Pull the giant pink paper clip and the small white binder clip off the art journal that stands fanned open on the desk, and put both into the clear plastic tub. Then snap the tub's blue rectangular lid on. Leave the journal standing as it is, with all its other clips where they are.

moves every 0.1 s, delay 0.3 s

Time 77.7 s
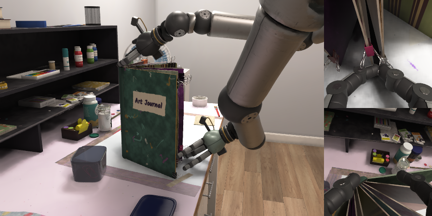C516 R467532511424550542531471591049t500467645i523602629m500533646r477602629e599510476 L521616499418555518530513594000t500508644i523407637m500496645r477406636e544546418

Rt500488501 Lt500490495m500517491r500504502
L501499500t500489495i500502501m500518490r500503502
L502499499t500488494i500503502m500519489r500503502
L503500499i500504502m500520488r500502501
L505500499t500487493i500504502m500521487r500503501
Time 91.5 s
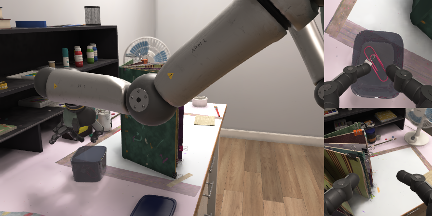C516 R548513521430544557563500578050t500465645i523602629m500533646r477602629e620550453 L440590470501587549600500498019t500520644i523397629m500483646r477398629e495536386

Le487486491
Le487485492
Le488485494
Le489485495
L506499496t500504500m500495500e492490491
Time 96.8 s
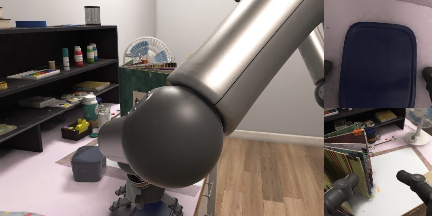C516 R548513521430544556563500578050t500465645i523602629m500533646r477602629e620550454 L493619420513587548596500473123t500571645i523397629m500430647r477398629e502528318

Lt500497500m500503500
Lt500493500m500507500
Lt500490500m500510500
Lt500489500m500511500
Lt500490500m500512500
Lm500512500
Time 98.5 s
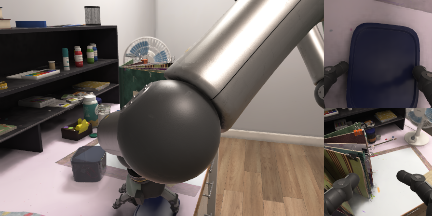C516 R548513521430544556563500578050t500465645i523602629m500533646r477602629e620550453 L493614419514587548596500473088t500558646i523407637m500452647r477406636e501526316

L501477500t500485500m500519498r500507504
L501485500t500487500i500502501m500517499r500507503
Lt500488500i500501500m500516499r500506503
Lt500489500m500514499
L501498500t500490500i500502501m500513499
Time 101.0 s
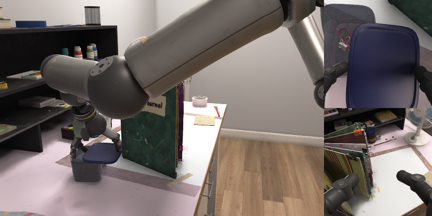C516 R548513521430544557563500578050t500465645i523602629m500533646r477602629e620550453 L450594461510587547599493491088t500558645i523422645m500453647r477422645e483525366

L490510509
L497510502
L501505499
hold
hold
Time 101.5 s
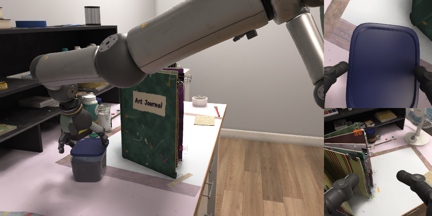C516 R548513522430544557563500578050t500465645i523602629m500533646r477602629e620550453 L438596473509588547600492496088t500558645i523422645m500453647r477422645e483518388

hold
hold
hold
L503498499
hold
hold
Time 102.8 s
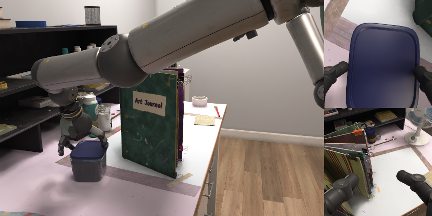C516 R548513521430544557563500578050t500465645i523602629m500533646r477602629e620550453 L437597473509588547600492496088t500558645i523422645m500453647r477422645e483518389

L502503499
L502502499
L502502499
L502503499
L502498499
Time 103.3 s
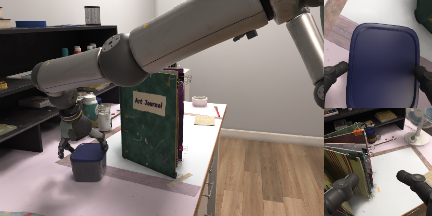C516 R548513521430544557563500578050t500465645i523602629m500533646r477602629e620550453 L437599473509588547600492496088t500558645i523422645m500453647r477422645e483518390

hold
hold
hold
hold
hold
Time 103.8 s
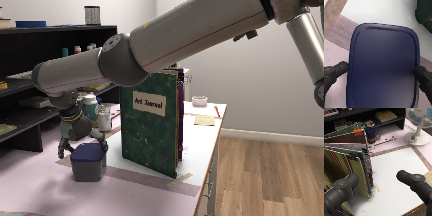C516 R548513521430544556563500578050t500465645i523602629m500533646r477602629e620550453 L437599473509588547600492496088t500559645i523422645m500453646r477422645e484518390

Lt500486501m500517499
Lt500494501m500507500
Lt500501500m500499500
L502499499
Lt500501500m500499500
Lt500501500m500499500
Lt500503500m500498500
Lt500507500i500494497m500493500r500494497
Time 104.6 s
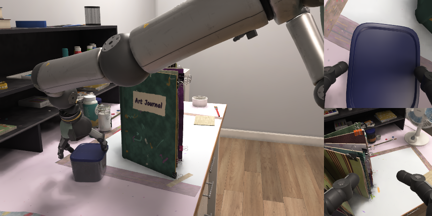C516 R548513521430544556563500578050t500465645i523602629m500533646r477602629e620550453 L437600473508588547600492497090t500559645i523422645m500451646r477422645e484518390

Lt500510500i500487493m500486500r500486492
Lt500509500i500486492m500486500r500486492
Li500487492r500487492
Lt500502500i500489493r500489492
Lt500499500i500491494r500491493
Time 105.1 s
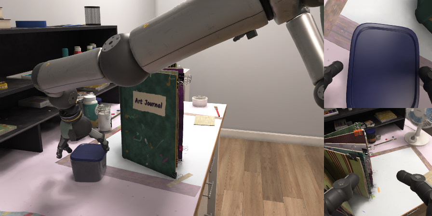C516 R548513521430544557563500578050t500465645i523602629m500533646r477602629e620550453 L437600473509588547600492496103t500566645i523417642m500445647r477417643e484518390

L502495499500500502500t500498500i500493494r500492494
L502492499501500504500t500497500
L504492498502499505500
L507493498502499505500t500498500i500496496
L508495498502500503500i500496496
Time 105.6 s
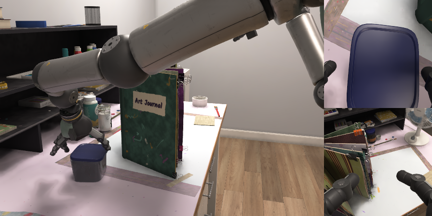C516 R548513521430544556563500578050t500465645i523602629m500533646r477602629e620550453 L437599473508588547600493496117t500570645i523400631m500435647r477400631e483519389

L508497499
L506498499
hold
Li500496496
hold
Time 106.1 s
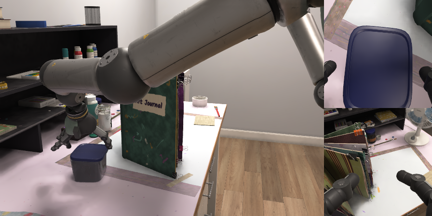C516 R548513521430544556563500578050t500465645i523602629m500533646r477602629e620550453 L440597473502587550600500497114t500567645i523402633m500435647r477397629e484524379

Lm500501500
Lt500496500m500505500
Lt500493500m500508500
Lt500490500m500510500
Lt500490499m500511500
Lm500511500
Lt500494499m500511500
Lt500494500m500505500
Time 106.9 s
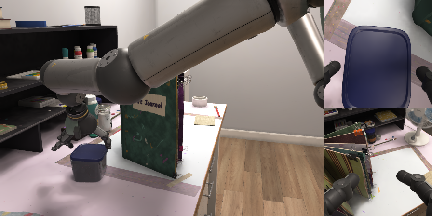C516 R548513521430544556563500578050t500465645i523602629m500533646r477602629e620550453 L440597473502587550600500497104t500562645i523402633m500441647r477397629e484524379

Lt500493500m500505500
Lt500492500
Lt500499501i500496496m500509500
Lt500502500i500495496m500501500
Lt500500499
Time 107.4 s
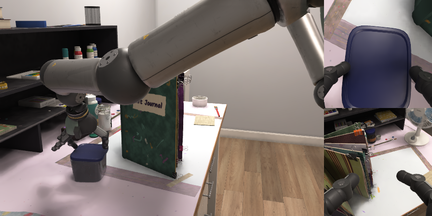C516 R548513521430544556563500578050t500465645i523602629m500533646r477602629e620550453 L440597473502587550600500497079t500551645i523402633m500455647r477397629e484524379

L502501499t500496500
L502504499m500505500
L502505499t500489500i500501501m500517498r500503503
L502506499t500498500i500499499m500499500r500500499
L503509499t500499500r500500499
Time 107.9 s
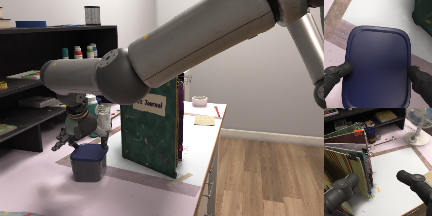C516 R548513521430544556563500578050t500465645i523602629m500533646r477602629e620550453 L440597473502587550600500497074t500549645i523400631m500458647r477397629e484524379

L502511498499500500500i500498498m500490501r500498498
Lt500502500m500489502
Lm500488502
Li500497497m500486502
Lt500503500m500485502
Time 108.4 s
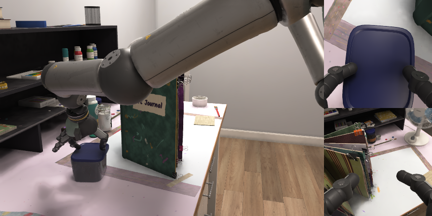C516 R549513521430543557563500578050t500465645i523602629m500533646r477602629e620550453 L440598473501586551600500497061t500543645i523399631m500464645r477398629e484524379

Lm500483502
Lm500482502
L502511498t500504501m500481502
Lm500485501
Lt500502500i500498498
L502510497t500494500i500499499m500510500r500502502
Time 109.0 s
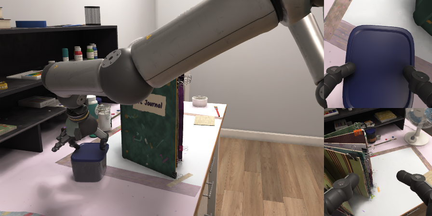C516 R549513521430544557563500578050t500465645i523602629m500533646r477602629e620550454 L440598473501586551600501497067t500544644i523399631m500459646r477397629e484524380

Lt500485499i500502501m500525498r500506505
Lt500476496i500504503m500539493
Li500506505m500536494r500506505
L505512497t500486498i500505504m500526496r500506505
L506515497t500499501i500504503m500508500r500506505
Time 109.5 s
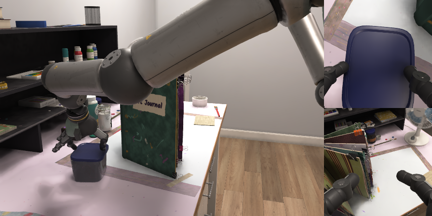C516 R548513521430544556563500578050t500465645i523602629m500533646r477602629e620550454 L439598474501586551600501497070t500542645i523402633m500454646r477400632e484525380

L506517496t500507502m500499501r500507505
L505520496t500510502m500494502r500507504
L505522496t500511502m500491502r500503502
L505523496t500512502i500498499m500489502r500502501
L505524496t500513503i500496497m500488503
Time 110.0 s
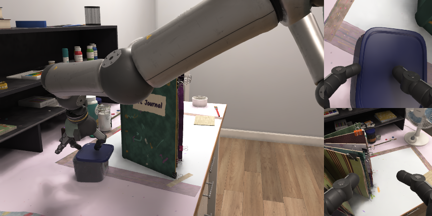C516 R549513521430543557563500578050t500465645i523602629m500533646r477602629e620550453 L439598474501586552600501497041t500528642i523410639m500470644r477409639e484524380

Lt500514503i500495496m500487503r500498498
L506525495i500494495m500486503r500495497
Lt500514503i500493495m500485503r500493495
Li500493494r500494496
Lt500515503i500493494m500489503r500495496
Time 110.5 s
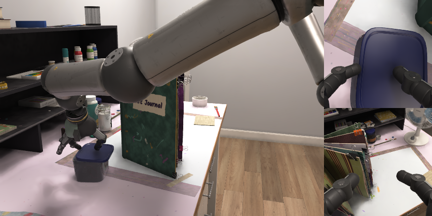C516 R549513521430543557563500578050t500465645i523602629m500533646r477602629e621550454 L439598474501585552600501497042t500529642i523409639m500470644r477412640e485524381

Li500494495r500495496
Li500494495
Lt500507503i500496497m500496503r500497498
L506518495t500510504i500496497m500490504r500498498
L506508495t500529506i500496497m500479505r500497498
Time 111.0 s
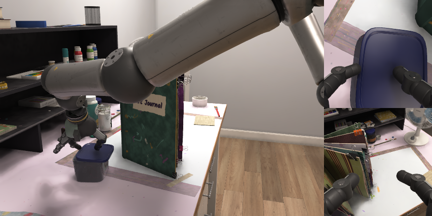C516 R549513521430543557563500578050t500465645i523602629m500533646r477602629e621550454 L439598474501585552600501497042t500529642i523404635m500470644r477403634e485524381

L505500496t500540504i500496496m500463503r500498498
L504492497t500541501i500496497m500466501
L505492498t500533495m500476498r500496496
L506493499500500503500t500519495m500489498
L508495499500500504500t500507498
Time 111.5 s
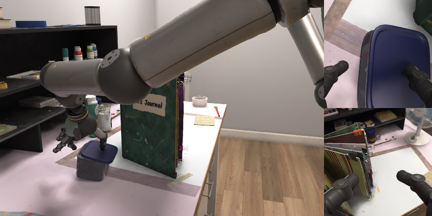C516 R548513522430544556563500578050t500465645i523602629m500533646r477602629e620550454 L440598473502587550600499497092t500554648i523400631m500444649r477401632e484524380

L508497499t500501500r500497498
L507499499500500502500t500498501i500498498
L506499499500500503500r500496497
L506498500501500503500r500498498
L506498499501500502500
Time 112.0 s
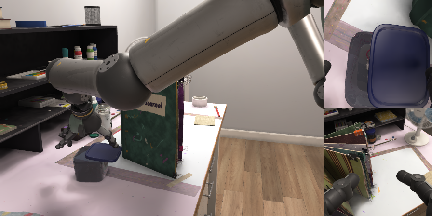C516 R548513521430543557563500578050t500465645i523602629m500533646r477602629e619549453 L442595473499587550600503497126t500576644i523399631m500428647r477400632e484526376

L505499499
L503499500500501501500r500498498
hold
L502499500500500500500
hold
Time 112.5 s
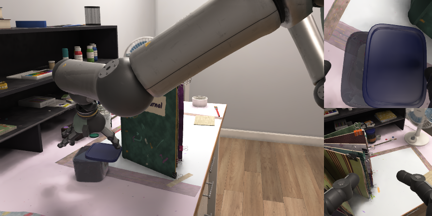C516 R548513521430544557563500578050t500465645i523602629m500533646r477602629e620550453 L445595473496586550600507497126t500574645i523399631m500428647r477400631e485527372

hold
L501502499
L501507499
L501510500
L501509500
L501508499
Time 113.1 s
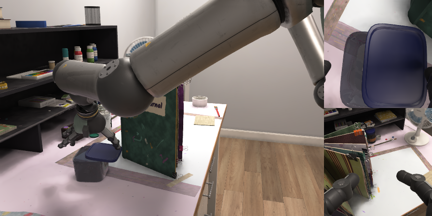C516 R548513521430544557563500578050t500465645i523602629m500533646r477602629e620550453 L445596473496587550600507496126t500574645i523399631m500428647r477399631e485528372

L502508499
L502505499
hold
hold
L501495500
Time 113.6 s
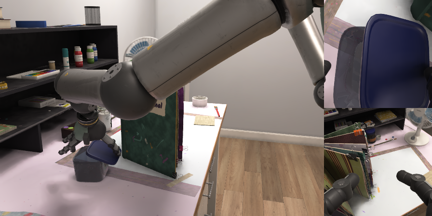C516 R548513521430544557563500578050t500465645i523602629m500533646r477602629e620550453 L445602473496587550600507496126t500574645i523399631m500428647r477399631e486529373

L501492500
L501491500
L501491499
L501491499
L502490499
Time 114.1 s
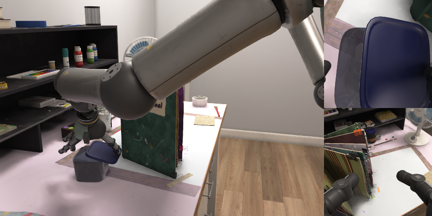C516 R548513521430544556563500578050t500465645i523602629m500533646r477602629e620550453 L445600473496586550600507496126t500574645i523399631m500428647r477399631e486529373

L502489499
L501487499
L501486500
L502487500
L502492500
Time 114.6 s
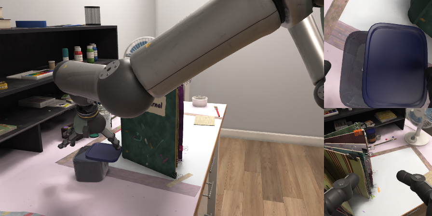C516 R548513521430544556563500578050t500465645i523602629m500533646r477602629e620550453 L445595473496587550600507497126t500574645i523399631m500428647r477399631e485528372

hold
L501499499
hold
hold
hold
L511501502500500503500t500498500i500498498m500501500r500498498
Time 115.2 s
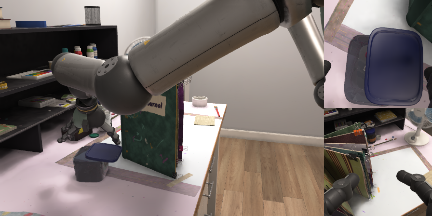C516 R548513521430544556563500578050t500465645i523602629m500533646r477602629e620550453 L444591473496586550600507497126t500574645i523399631m500428647r477399631e484527372

L519504504500500505500t500495501i500499499m500507502r500499499
L519508504500500505500t500499500m500501500r500498498
L514511503500500503500t500498501m500503501
L508513501t500493502i500501500m500510502r500499499
L503514500t500499500i500498498m500501500r500497497
L501513499t500496501i500498499m500505501r500498499
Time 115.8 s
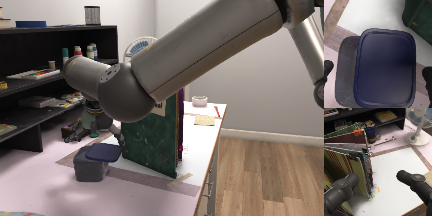C516 R548513521430544557563500578050t500465645i523602629m500533646r477602629e620550453 L450594474491586550599512496122t500571645i523400631m500432648r477400632e486530370

L501511499500500501500t500503498i500497498m500494498r500496496
L502506499i500496496
Lr500498498
Lr500499499
Lt500501500i500496496
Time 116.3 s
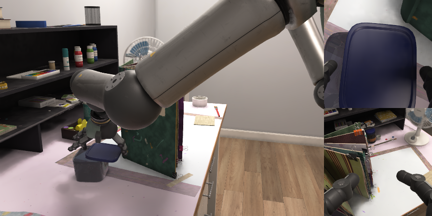C516 R548513521430544556563500578050t500465645i523602629m500533646r477602629e620550453 L451601475490586550599514496115t500568646i523400632m500436648r477400631e488532370

Li500496496
hold
L501498500
L500498500
hold
L501499500
hold
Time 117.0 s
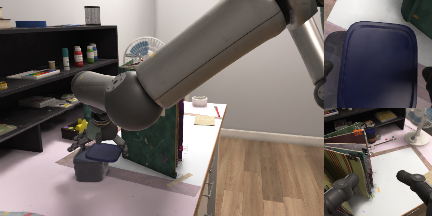C516 R548513521430544556563500578050t500465645i523602629m500533646r477602629e620550453 L451602475490586550599514496123t500571645i523401632m500431647r477398629e489533370

hold
Li500497497m500504501r500499499
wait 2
Li500497497m500503500
Li500497497
Li500497497m500502500
Li500497497m500503500
Li500497497
Li500497497m500503500
Li500497498m500503500
Lm500503500
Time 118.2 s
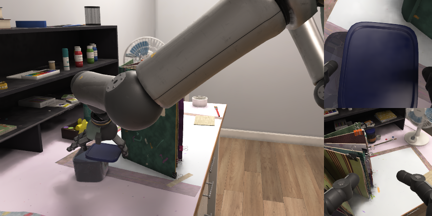C516 R548513521430544556563500578050t500465645i523602629m500533646r477602629e620550453 L451602475490586550599514496115t500571645i523404634m500438648r477397628e489533370

Lm500503500
Lt500499499i500497498m500503500
Li500497497
Lt500499500m500503500
Lt500497500i500497497
Lt500496501i500497497
Li500497497m500502499
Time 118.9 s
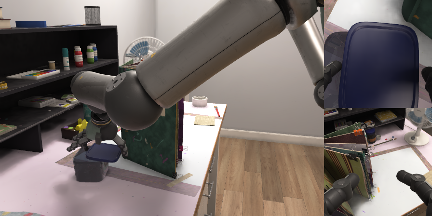C516 R548513521430544556563500578050t500465645i523602629m500533646r477602629e620550453 L451602475490586550599514496110t500570645i523400632m500443647r477397628e489533370

Lt500496500
Lm500502499
Li500497497m500504500
Lt500496500m500506500
Lt500494501i500497497m500508501
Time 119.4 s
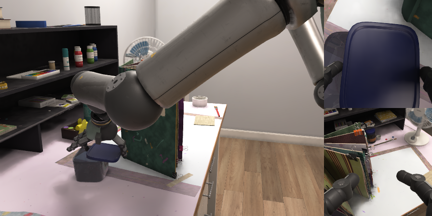C516 R548513521430544556563500578050t500465645i523602629m500533646r477602629e620550453 L451602475490586550599514496104t500566645i523403634m500444646r477397628e489533370

Lt500492502i500497498m500509501
Lt500491502
Li500495496m500511501
L502496499501500499500i500496496m500513501
L502494499502500498500i500496496m500514501
L501493499502500497500i500496496
L501492500501500497500
L500492500501500498500i500495496
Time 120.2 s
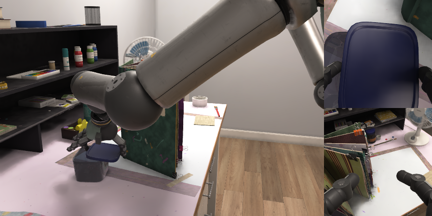C516 R548513521430544556563500578050t500465645i523602629m500533646r477602629e620550453 L451602475490586550599513496102t500564645i523399631m500445646r477397628e488533370

L500493499501501498500
L498494498501500497500
L495494498502500497500
L490497497502500497500
L486499496502500497500
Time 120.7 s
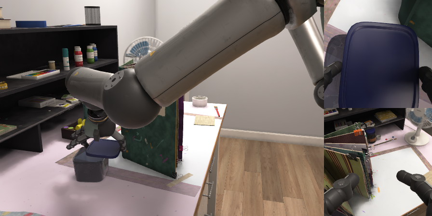C516 R548513521430544556563500578050t500465645i523602629m500533646r477602629e620550453 L451599475494585552600509496102t500565645i523398630m500445646r477397628e488532370

L484499496502500497500
L484500496501500497500
L488502497501500498500
L493505498501500499500
L497504498
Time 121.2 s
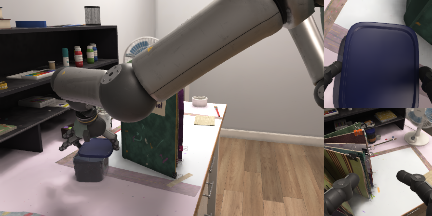C516 R548513521430544556563500578050t500465645i523602629m500533646r477602629e620550453 L445598473500583555600502497102t500565645i523396628m500445646r477397628e486529372

L501500499500500500500
hold
hold
hold
L502499500499500500500
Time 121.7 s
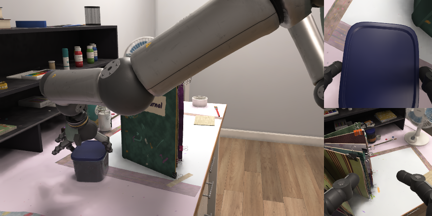C516 R548513521430544557563500578050t500465645i523602629m500533646r477602629e620550453 L440599472502583556600500496102t500565645i523396628m500445646r477397628e485528375

L502499500497501499500
L502500500
L501501500
L502502499
L501501499
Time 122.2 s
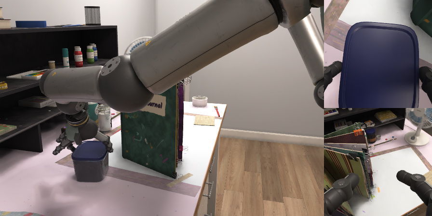C516 R548513521430544557563500578050t500465645i523602629m500533646r477602629e620550453 L441600473503584554600499496102t500565645i523396628m500445646r477397628e485527376

L501502499
L501501500
L502501500
L502501499
L502502499
